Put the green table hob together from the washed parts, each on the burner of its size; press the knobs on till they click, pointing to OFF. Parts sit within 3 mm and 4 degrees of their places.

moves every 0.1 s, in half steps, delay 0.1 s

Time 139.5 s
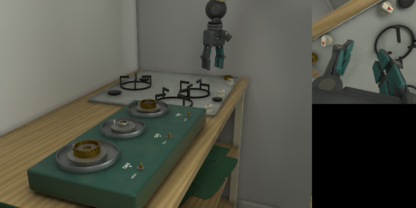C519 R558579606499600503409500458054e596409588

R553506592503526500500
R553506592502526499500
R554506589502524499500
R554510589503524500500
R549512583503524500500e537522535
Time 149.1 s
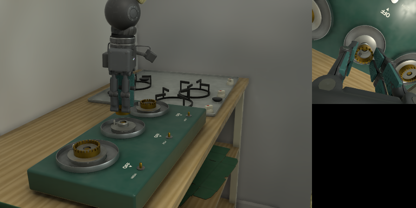C519 R475573457496600502486501401037e540427506

R502528499
R502520499
R500512500
R500508500
hold
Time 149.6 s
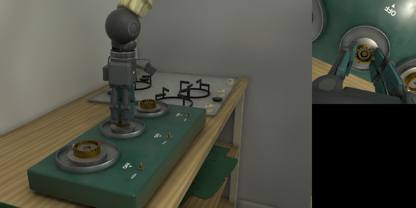C519 R475582457495600502486501401037e538431503

hold
R500502500500500500512
hold
hold
hold
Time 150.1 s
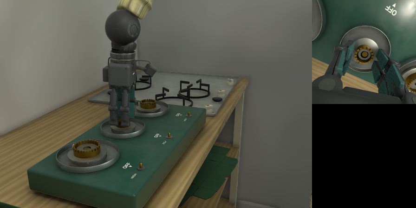C519 R474582458495600502486501401049e538432503

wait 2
R500490500
R501476502
R500458507e513476522
R497448520500500500525
R490454549
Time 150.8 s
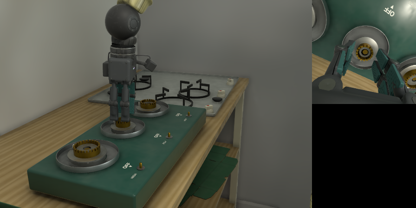C519 R475579458495600502486501401049e539429505

R486468576
R481482597
R479494606e503504584
R479504606
R479508608500500497500
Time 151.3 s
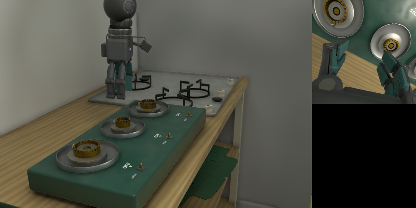C519 R471570479495600501486501401074e543425523

R479510608
R479510608
R480510607e506522574
R480510607
R480512607499500498500
